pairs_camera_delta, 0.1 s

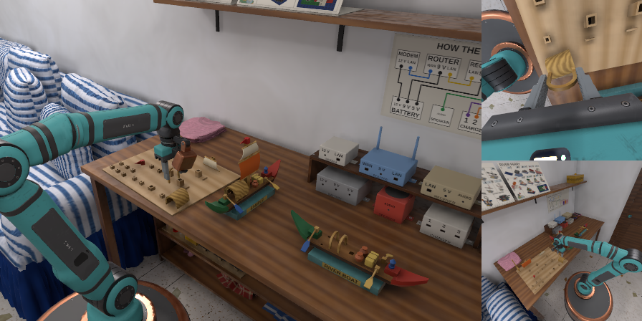R -241 44 1384, 0 87 49, 68 -36 64, 49. Base. Camera 1609, -1 -88 -48

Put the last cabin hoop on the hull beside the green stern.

position x=+60 y=+16 z=-45 rotation rx=-0.4 ry=-0.3 rz=-0.5 grip=-10 | base forward=+0 left=+0 turn_left=+0.0
